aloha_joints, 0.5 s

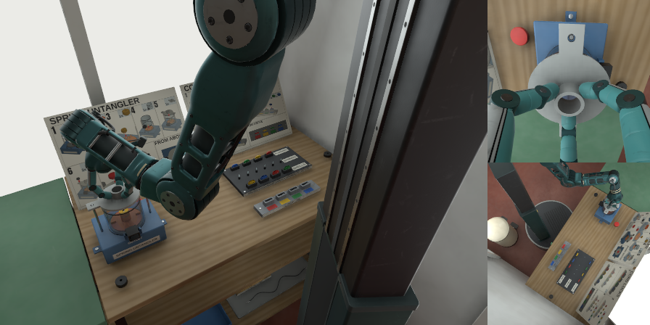R joints 31 16 91 -33 -84 -127, 414 -276 177, 0 -1 -100, -3 100 -1, 28, tips 0 -21 152, 20 11 152, -20 11 152. Torso joints 824. Base. Camera 107 386 759, -3 -80 -60, -100 4 0
[0.549, 0.286, 1.597, -0.579, -1.466, -2.218, 0.19, 0.000, -0.021, 0.152, 0.020, 0.011, 0.152, -0.020, 0.011, 0.152, 0.824, 0.000, 0.000, 0.000]

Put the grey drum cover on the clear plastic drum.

[0.549, 0.281, 1.556, -0.583, -1.428, -2.192, 0.09, 0.000, -0.012, 0.148, 0.008, 0.005, 0.146, -0.008, 0.005, 0.146, 0.824, 0.000, 0.000, 0.000]
